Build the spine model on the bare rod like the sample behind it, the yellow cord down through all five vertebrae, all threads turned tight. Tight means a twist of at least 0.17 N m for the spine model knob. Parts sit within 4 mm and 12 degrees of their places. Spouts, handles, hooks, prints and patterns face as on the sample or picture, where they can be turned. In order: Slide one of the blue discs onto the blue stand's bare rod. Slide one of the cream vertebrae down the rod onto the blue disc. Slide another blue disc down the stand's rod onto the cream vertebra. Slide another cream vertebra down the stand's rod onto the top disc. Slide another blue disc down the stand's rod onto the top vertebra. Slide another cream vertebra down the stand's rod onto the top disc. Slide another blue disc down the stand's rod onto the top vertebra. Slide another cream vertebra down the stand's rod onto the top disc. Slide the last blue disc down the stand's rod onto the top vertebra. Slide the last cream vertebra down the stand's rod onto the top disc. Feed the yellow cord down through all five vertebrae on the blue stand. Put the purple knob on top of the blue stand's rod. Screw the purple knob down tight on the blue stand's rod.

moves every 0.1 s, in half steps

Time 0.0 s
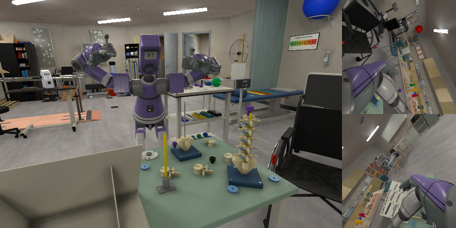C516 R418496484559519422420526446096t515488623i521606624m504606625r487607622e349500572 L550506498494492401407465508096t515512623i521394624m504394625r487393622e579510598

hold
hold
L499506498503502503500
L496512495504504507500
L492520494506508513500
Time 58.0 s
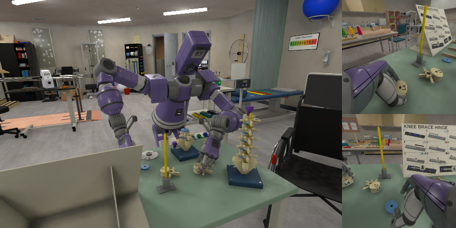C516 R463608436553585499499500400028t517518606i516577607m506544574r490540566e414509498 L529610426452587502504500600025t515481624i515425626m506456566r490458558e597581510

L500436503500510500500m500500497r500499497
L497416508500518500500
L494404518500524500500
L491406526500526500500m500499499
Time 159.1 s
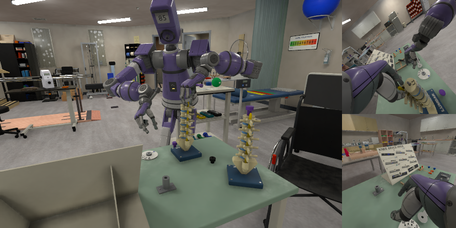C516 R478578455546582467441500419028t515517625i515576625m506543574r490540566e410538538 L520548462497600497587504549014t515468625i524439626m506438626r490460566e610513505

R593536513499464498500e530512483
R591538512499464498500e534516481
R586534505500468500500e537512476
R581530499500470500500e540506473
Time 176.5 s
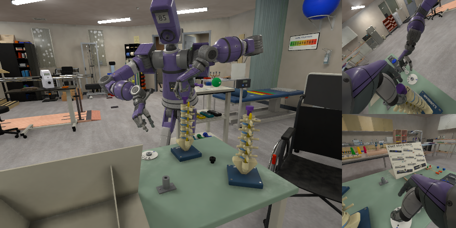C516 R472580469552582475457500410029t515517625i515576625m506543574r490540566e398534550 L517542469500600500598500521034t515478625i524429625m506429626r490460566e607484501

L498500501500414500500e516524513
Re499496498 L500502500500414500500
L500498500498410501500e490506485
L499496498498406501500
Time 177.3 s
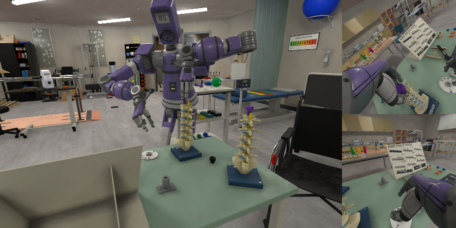C516 R472580469552582475457500410029t515517625i515576625m506543574r490540566e398534550 L516541469499600500498500600034t515478625i524429625m506429626r490460566e593481490

L500500497502388499500
L500504500503386497500e382466454
Re500496500 L498502501500392497500e393448476
L500498500500410497500e415444493
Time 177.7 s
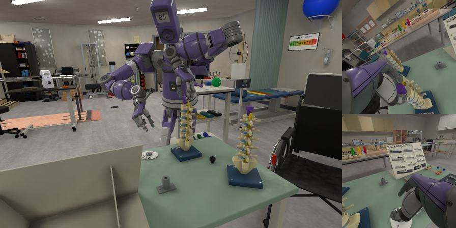C516 R472580469552582476457500410029t515517625i515576625m506543574r490540566e398533550 L516542469499600500428500569034t515478625i524429625m506429626r490460566e571472481

L501500502500432497500e440456501
L500498500500464500500
hold
hold
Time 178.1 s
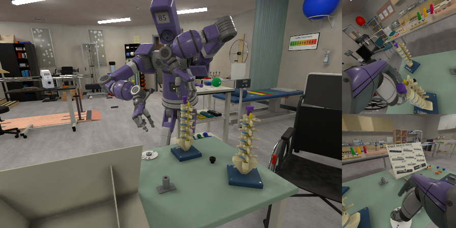C516 R472580469552582475457500410029t515517625i515576625m506543574r490540566e398534550 L516542469499600500414500551034t515478625i524429625m506429626r490460566e564467481

hold
Lt500495500i500504500m500505500
Lt500490500i500510500m500510500
Lt500497499i500502499m500502499
Lt500492498i499503499m500503498r500500499
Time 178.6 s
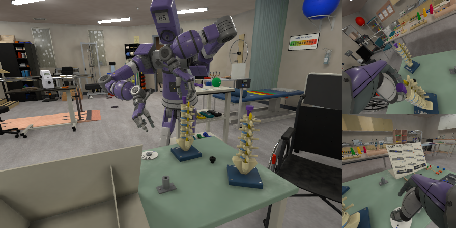C516 R472580469552582475457500410029t515517625i515576625m506543574r490540566e398534550 L517542468500600500414500551023t515472624i524434625m506433626r490460566e564467481

Lt501488496i499505498m500506497r500500497
Lt501485495i499507498m500508497
Lt501487496i499507498r500500497
Lt501486496i499508498m500508497r500500497
hold
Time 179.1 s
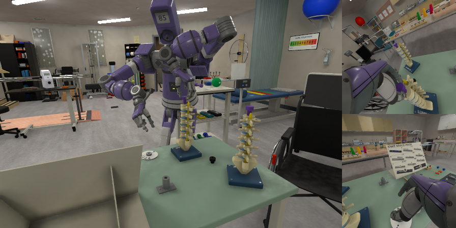C516 R472580469552582475457500410029t515517625i515576625m506543574r490540566e398534550 L516542469500600500414500552020t515470623i524435625m506435625r490460562e564467481

Lr500500497
L500498500500508500500
L500498500500532500500r500499497
L500498500500560500500
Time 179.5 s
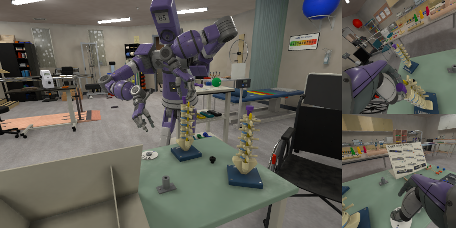C516 R472580469552582475457500410029t515517625i515576625m506543574r490540566e398534550 L516542469500600500419500559020t515470624i524435625m506435625r490459558e565467481

L500498500500586500500e561498519
L500498500500602500500r500499499
L500500500500610500500
L500498500500610500500e621552544
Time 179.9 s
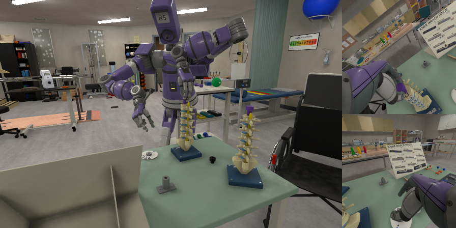C516 R472580469552582475457500410029t515517625i515576625m506543574r490540566e398534550 L517542469500600501476499597020t515470624i524435625m506435625r490458557e582470487

L500498500498608501500t502486496r500499499
L500498500498610501500
L500498500498606501500
L497498500500600500500e560534552
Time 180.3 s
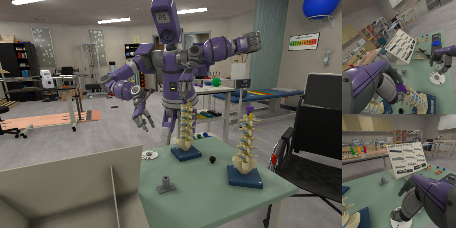C516 R472580469552582475457500410029t515517625i515576625m506543574r490540566e398534550 L517542469500600500549500587020t515470624i524436625m506435625r490457556e604482498

L497498500500596500500
L497498500498588501500e519526516
L497498500498588501500
L497498500498588501500e493516485
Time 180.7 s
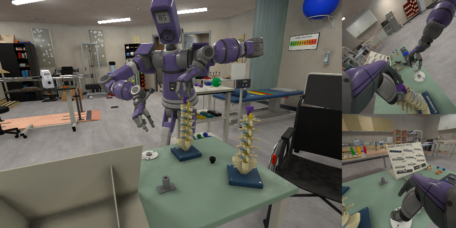C516 R472580469552582475457500410029t515517625i515576625m506543574r490540566e398534550 L517542469500600500592500539020t515471624i524436625m506435625r490457556e609487503

Re500504500 L497498500500590500500e479518473
L498498501499596498500
L498500501499608498500
L497500503500612500500
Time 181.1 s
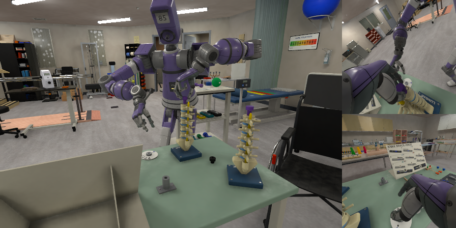C516 R472580468552582475457500410029t515517625i515576625m506543574r490540566e398534550 L517542468500600499596499472020t516471624i524436625m506436625r490457556e602489495

L497498503502612499500m500506498e424494439
L497498503502612499500
L497498503500614497500e412494446
L497500503499614498500e410492453
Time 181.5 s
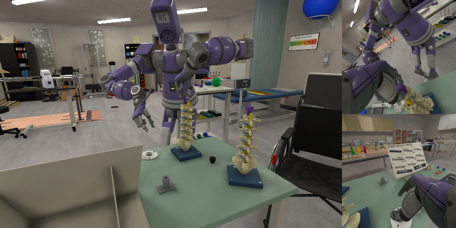C516 R472580468552582476457500410029t515517625i515576625m506543574r490540566e398534550 L517542468499600500547500412020t516471624i524436625m507436625r490457556e586489484

L498500504499614498500e412484462
L500498503500614497500
L500498503499610496500e422480477
L500498503499598496500e436470486
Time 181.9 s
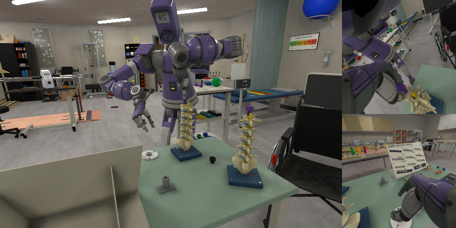C516 R472580468552582476457500410029t515517625i515576625m506543574r490540566e398534550 L517542468499600500470500405020t517471624i524436625m507436625r490457556e570486477

L500498503500580497500e452458496
L500498503500550497500
Lt499485495m499505498
hold
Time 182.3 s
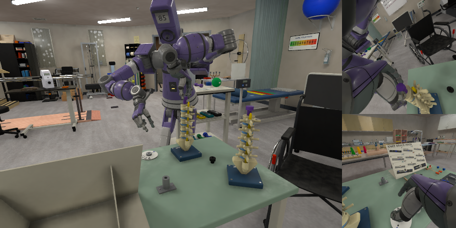C516 R472580468552582476457500410029t515517625i515576625m506543574r490540566e398534550 L516542468499600501436500423020t517471624i524436625m506436625r490457556e564481477

hold
Lt498487496i499506498m500504498
L500498503499502498500t499495499i499502500m500502500
Lt500501500i500499500m500499500
Lt500501500m500499500
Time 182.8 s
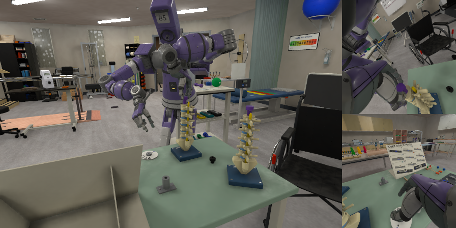C516 R472580469552582475457500410029t515517625i515576625m506543574r490540566e398534550 L516542468499600501436500423022t517472624i524434625m506435625r490457556e564481477

L501500502t500502500i500499500m500498500
Lt500502500i500498500m500497500
Lt499504500i500496500m500496500
Li500497500
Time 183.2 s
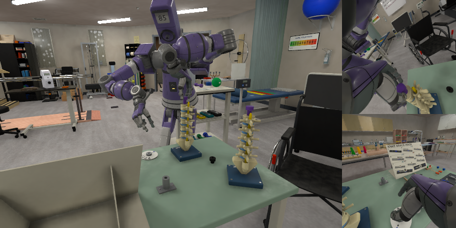C516 R472580469552582475457500410029t515517625i515576625m506543574r490540566e398534550 L517542469500600500436500423029t517475624i524431625m506432625r490457556e564481477

Li500498500m500497500r500501503
Lt499501500i500499500r500501505
Lt499501500r500501505
Lt499501500i499499500r500501506
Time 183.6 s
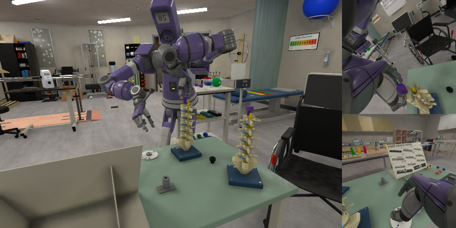C516 R472580469552582475457500410029t515517625i515576625m506543574r490540566e398534550 L517542469500600500436500423032t516477624i524430625m506429625r490458561e564481477

L500500500500498500500t499501500r500501505
L500500500500478500500r500501504e507498502
L500500500500452500500
L500500500500422500500e536502509
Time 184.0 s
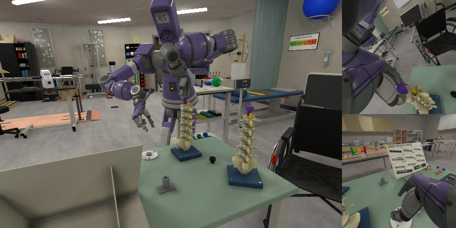C516 R472580469552582475457500410029t515517625i515576625m506543574r490540566e398534550 L516542469500600500455500411033t515477624i523429625m506429625r490460566e565481477

L500502500500402500500
L502500499500392500500e568502521
L502500499500388500500
L500498500500388503500e588502538
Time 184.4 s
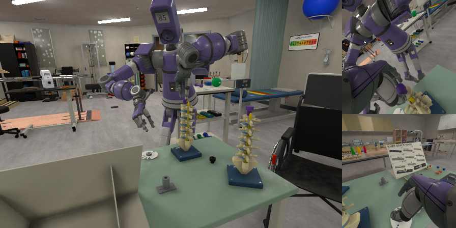C516 R472580469552582476457500410029t515517625i515576625m506543574r490540566e398534550 L516542468501600500530499405033t515478624i523429625m506429625r490460566e578482481

L500500500500390503500
L501500502501388502500
Re500502500 L501500502500390500500e583504558
L500498500498392501500
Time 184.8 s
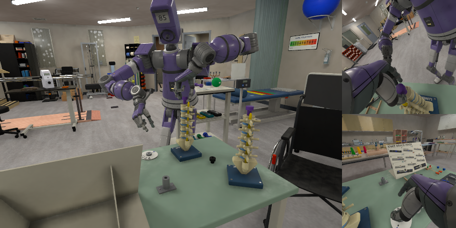C516 R472580469552582475457500410029t515517625i515576625m506543574r490540566e398534550 L517542468501600500589499455033t515478624i523429625m506429625r490460566e596483491

L500498500498394501500e563500559
L501498502500402503500
L498498501501408502500e537510537
L498500501501414502500e528526524
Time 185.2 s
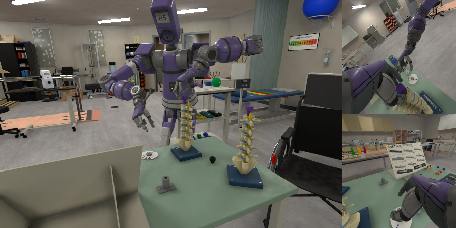C516 R472580469552582475457500410029t515517625i515576625m506543574r490540566e398534550 L517542469500600500597500523033t515478624i523429625m506429625r490460566e607484501

L498500501500414500500e516530510
L500500500500414500500
Re501502502 L500500497500410500500e489508483
L500498497498404501500
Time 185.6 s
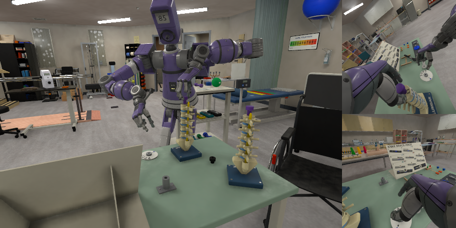C516 R472580469552582475457500410029t515517625i515576625m506543574r490540566e398534550 L517542469501600500566499575033t515478624i523429625m506429625r490460566e608488501

L499500498498398501500
L499500498500392500500
L497500500500390500500e398458427
L499500498500388500500e385454433
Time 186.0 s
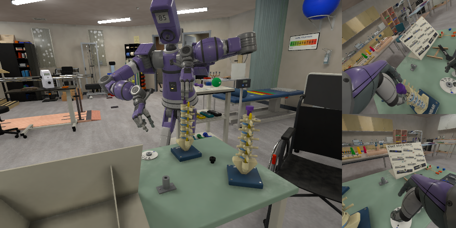C516 R472580468552582475457500410029t515517625i515576625m506543574r490540566e398534550 L516542469499600500495500600033t515478624i523429625m506429625r490460566e593482489

L499502498502390499500
L500502500502388499500e386456458
Re500498500 L500502500500396497500e395440479
L502498499500410497500e417440495
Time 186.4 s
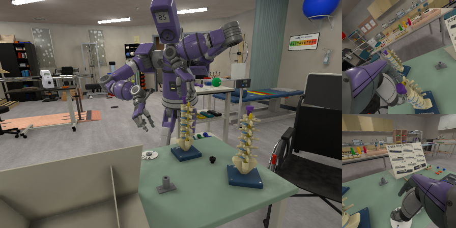C516 R472580469552582476457500410029t515517625i515576625m506543574r490540566e398534550 L516542469499600499428500569033t515478624i523429625m506429625r490460566e571473481

L501500502502434499500e442464500
L500498500502466499500
hold
hold
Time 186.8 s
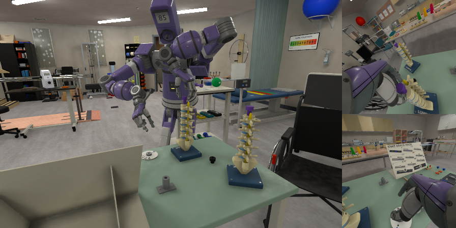C516 R472580469552582475457500410029t515517625i515576625m506543574r490540566e398534550 L517542469500600500414500551033t515478624i523429625m506429625r490460566e564468481

hold
Lt500496500i500504500m500504500
Lt500491500i500509500m500510500
Lt500489500i500511500m500511500
Lt500498500i500501500m500501500
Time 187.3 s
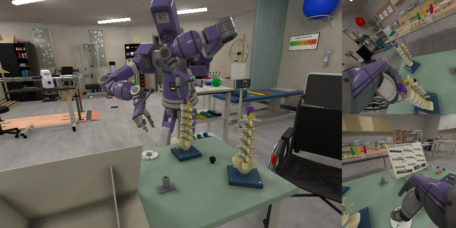C516 R472580469552582475457500410029t515517625i515576625m506543574r490540566e398534550 L517542468500600500414500551021t515472625i524435626m506436626r490460566e564468481

Lt500494498i499501499m500502498r500500498
L498500501t501487495i499504497m500504496r500500497
Lt501486496i499506498m500506497
Lt501485496i499509498m500509497r500500497
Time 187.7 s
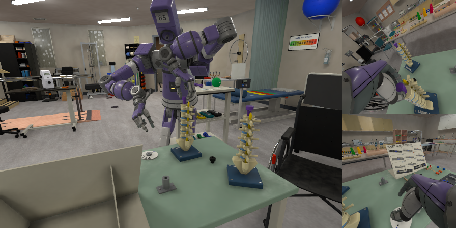C516 R472580469552582475457500410029t515517625i515576625m506543574r490540566e398534550 L516542469500600500414500551020t516470624i523434625m506435625r490460563e564468481

Lt501486496r500500497
hold
L500500500500510500500r500499497
L500500500500534500500
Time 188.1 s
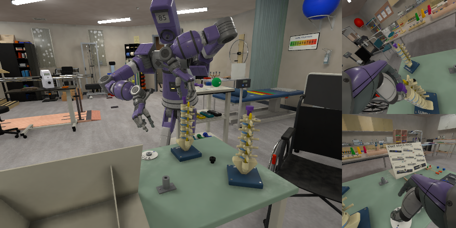C516 R472580469552582475457500410029t515517625i515576625m506543574r490540566e398534550 L517542469500600500417500556020t516470624i523435625m506435625r490459559e564468481

L500500500498562501500
L500500500498588501500r500499498e564502519
L500500500500602500500
L500498500500608500500e605518540
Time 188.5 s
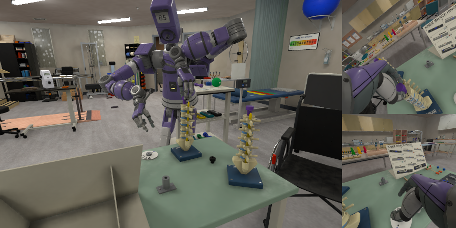C516 R472580469552582475457500410029t515517625i515576625m506543574r490540566e398534550 L517542469500600500467500595020t515470624i523435625m506435625r490458557e577469484

L500500500500610500500r500499499
L498500501500610500500e622562557
L500498500500610500500
L500498500500604500500
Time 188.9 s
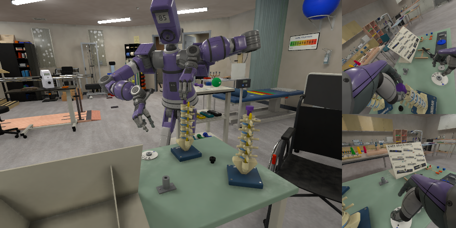C516 R472580469552582476457500410029t515517625i515576625m506543574r490540566e398534550 L517542469500600501544499590020t515470624i523435625m506436625r490457556e600480495

L497500500498600501500
L498500501500592500500
L498498501500590500500
L497498500498588501500
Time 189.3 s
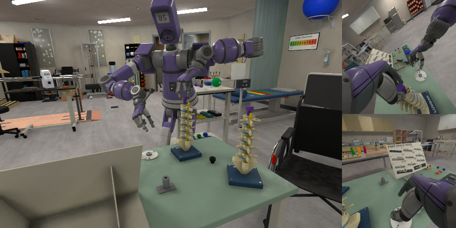C516 R472580468552582475457500410029t515517625i515576625m506543574r490540566e398534550 L517542469501600500590499544020t515471624i523436625m506436625r490457556e609486503

L497498500498588501500e493512485
Re500502500 L498500501500588500500e479520473
L498500501500600500500t502484495i499506498m500506498
L498500501500608500500
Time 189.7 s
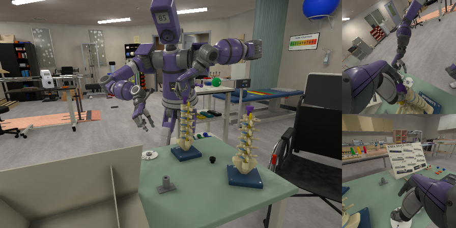C516 R472580468552582475457500410029t515517625i515576625m506543574r490540566e398534550 L517542468500600500598500479020t516471624i523436625m506436625r490457556e605490498

L498500501500612500500
L497498503500612500500
L497498503499614498500e415494441
L497500503499614498500
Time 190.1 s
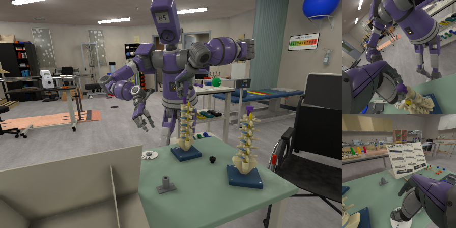C516 R472580468552582475457500410029t515517625i515576625m506543574r490540566e398534550 L517542468499600499554500416020t517471624i523435625m506437625r490457556e590490486

L498500504500612497500e411488455
L500498503500614497500t499484496i499507498e408484460
L500498503499614496500
L500498503497612497500e428476480
